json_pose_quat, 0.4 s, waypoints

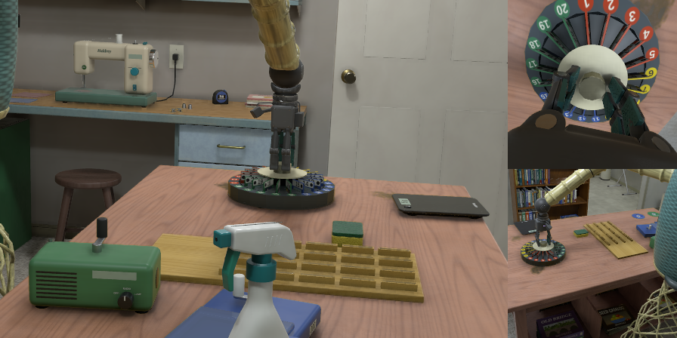R 853 38 857, 0 0 -100, 57 82 0, 52. Base. Camera -16 -1784 1271, 39 90 -21, 92 -39 4
{"arm": {"position": [0.853, 0.038, 0.857], "rotation": [0.002, 0.299, 0.954, 0.000], "gripper": 0.052}, "base": [0.000, 0.000, 0.000]}

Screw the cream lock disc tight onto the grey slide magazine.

{"arm": {"position": [0.854, 0.037, 0.856], "rotation": [0.002, -0.107, 0.994, 0.000]}}
